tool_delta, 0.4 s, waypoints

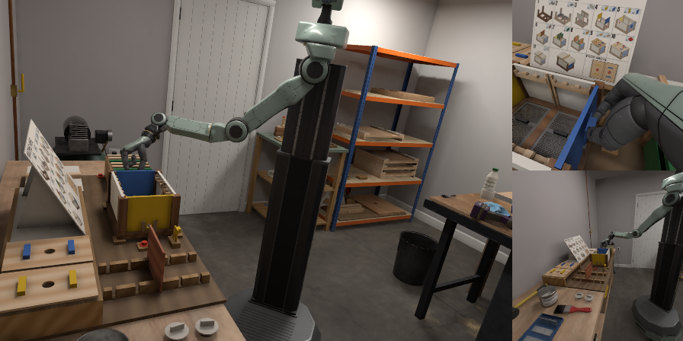R -425 526 1435, 23 87 -45, -89 0 -46, 5, tips 19 39 148, 21 72 150, 8 53 76, -13 51 68. Base. Camera 679, 4 29 96, 99 -15 0

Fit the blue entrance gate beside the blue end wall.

R500500503500497501495t501516495i502484494m500500500r500500500 B500500500
